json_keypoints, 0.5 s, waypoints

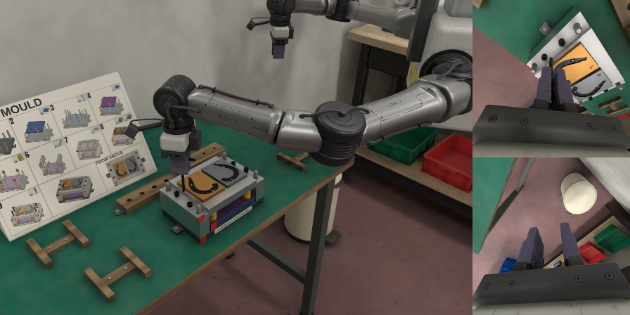R 522 -212 187, 0 1 -100, 27 -96 -1, 28. L 622 523 181, 0 1 -100, 6 -100 -1, 6. Base. Camera 312 1279 754, 19 -80 -56, -97 -24 1
{"right": {"points": [522.3, -213.2, 306.6, 515.8, -189.5, 186.7, 529.0, -235.4, 186.4]}, "left": {"points": [621.6, 522.6, 301.1, 622.8, 510.5, 181.0, 621.2, 536.1, 181.2]}, "base": [0.0, 0.0, 0.000]}

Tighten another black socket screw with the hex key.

{"right": {"points": [522.5, -213.3, 306.7, 516.0, -189.5, 186.8, 529.1, -235.5, 186.5]}, "left": {"points": [635.8, 514.8, 300.5, 644.6, 511.6, 180.4, 626.1, 519.2, 180.5]}}
